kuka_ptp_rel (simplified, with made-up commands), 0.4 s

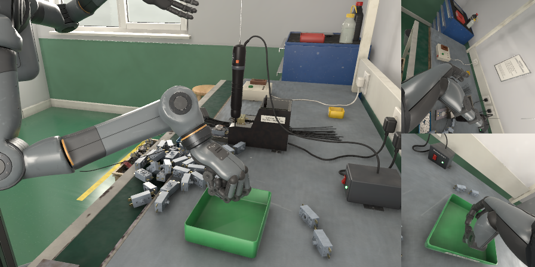R joints -12 16 11 115 -11 -81 51, 421 -486 44, 1 0 -100, 51 -86 0, 0, tips 17 36 108, 24 52 109, 6 45 65, -13 41 58. L joints 46 62 -22 119 -123 56 -48, 578 36 431, 39 -91 -18, -82 -42 39, 96, tips 17 13 122, 29 -106 123, 6 -107 125, -18 -107 121. Torso joints 650. Camera 112 -948 431, 43 81 -39, 88 -47 0

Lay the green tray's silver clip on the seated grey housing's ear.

R: PTP_REL {A1 0.05, A2 0.80, A3 -0.08, A4 0.79, A5 0.64, A6 -1.04, A7 0.23}
R: GRIP(0.5)
L: PTP_REL {A1 -0.11, A2 0.01, A3 -0.02, A4 0.06, A5 -0.09, A6 -0.07, A7 0.04}
SET_torso({t1 0.8})
